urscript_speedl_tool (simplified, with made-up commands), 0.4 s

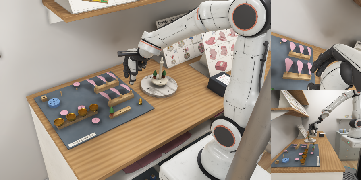R 3 698 1023, -9 100 3, -23 -5 97, 30, tips 21 41 176, 34 92 178, 9 92 178, -14 57 94, -30 55 84. Base. Camera 898, 2 60 80, 100 -4 0

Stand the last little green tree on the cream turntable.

speedl(in_tool([0.152, -0.101, 0.145, 0.00, 0.00, 0.08]), a=5)
rq_move(198)
set_thumb([0.000, 0.000, 0.000])
set_index([0.000, 0.000, 0.000])
set_middle([0.000, 0.000, 0.000])
set_ring([0.000, 0.000, 0.000])
set_little([0.000, 0.000, 0.000])
set_base([0.000, 0.000, 0.000])
